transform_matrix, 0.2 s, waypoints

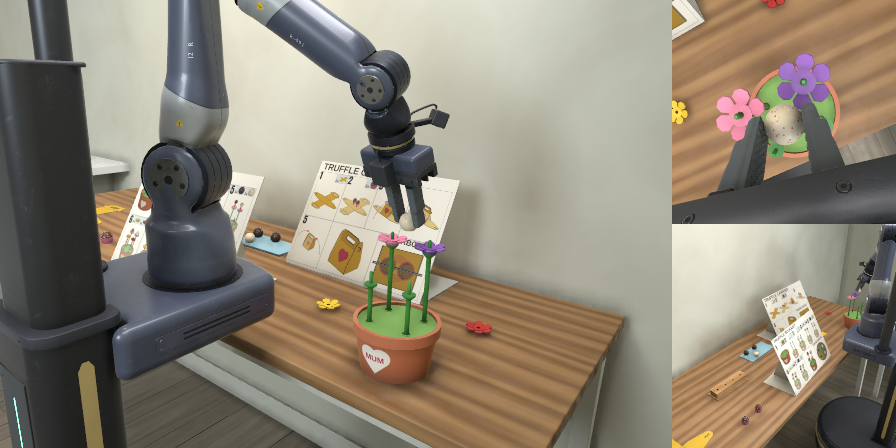R 272 -286 272, 36 -6 -93, -18 -98 -1, 30. Base. Camera -422 -689 475, 75 60 -27, 63 -78 2
matrix: 0.918 -0.179 0.355 0.272 -0.169 -0.984 -0.058 -0.286 0.360 -0.007 -0.933 0.272; gripper: 0.030
base: 0.000 0.000 0.000

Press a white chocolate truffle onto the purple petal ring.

matrix: 0.918 -0.179 0.355 0.276 -0.169 -0.984 -0.059 -0.292 0.360 -0.006 -0.933 0.272; gripper: 0.020
